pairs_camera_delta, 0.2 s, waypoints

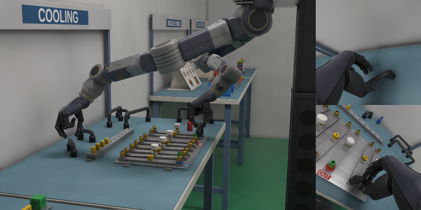R 168 76 1703, -1 98 19, -97 -5 24, 15, tips 15 31 125, 24 61 125, 6 61 126, -10 42 57, -22 41 52. L -312 103 1511, 0 99 17, 94 -6 32, 26, tips 15 -26 124, 24 -67 125, 6 -67 125, -10 -40 66, -22 -39 59. Base. Camera 440, 0 -98 -18

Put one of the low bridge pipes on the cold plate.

R: position x=+0 y=+6 z=-8 rotation rx=-0.5 ry=+0.9 rz=+0.4 grip=+8 thumb thumb_x=+0 thumb_y=-5 thumb_z=+0 index index_x=+0 index_y=+7 index_z=+0 middle middle_x=+0 middle_y=+7 middle_z=+0 ring ring_x=+0 ring_y=+0 ring_z=+1 little little_x=+1 little_y=-1 little_z=+1 | L: position x=+0 y=+0 z=+0 thumb thumb_x=+0 thumb_y=+0 thumb_z=+0 index index_x=+0 index_y=-1 index_z=+0 middle middle_x=+0 middle_y=+0 middle_z=+0 ring ring_x=+0 ring_y=+0 ring_z=+0 little little_x=+0 little_y=+0 little_z=+0 | base forward=+0 left=+0 turn_left=+0.0
